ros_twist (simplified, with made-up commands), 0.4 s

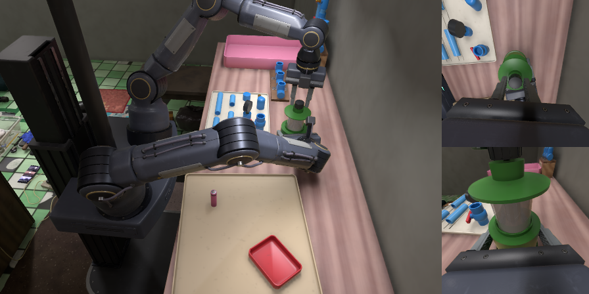R 568 176 867, -16 91 -38, 99 17 1, 89. L 569 174 1002, 0 0 -100, 99 -15 0, 35. Base. Camera 397 -686 1587, -7 73 -68, 100 10 0

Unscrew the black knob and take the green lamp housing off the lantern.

right_twist: {linear: {x: 0.000, y: 0.000, z: 0.000}, angular: {x: 0.00, y: 0.00, z: 0.00}}
right_gripper: {position: 0.079}
left_twist: {linear: {x: -0.001, y: 0.000, z: 0.001}, angular: {x: 0.00, y: 0.00, z: -2.08}}
left_gripper: {position: 0.035}
cmd_vel: {linear: {x: 0.000, y: 0.000}, angular: {z: 0.000}}
